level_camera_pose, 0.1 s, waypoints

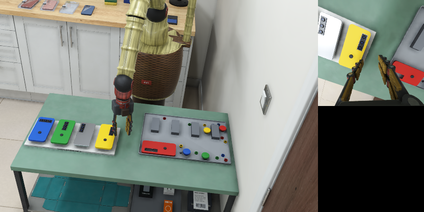R -75 1131 1219, -1 100 -1, 93 1 37, 50. Base. Camera 1220, 6 62 78, 100 -9 0
R481783555499600499593501537050 B500500500

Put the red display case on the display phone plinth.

R492783554500600499582500558049 B501499500
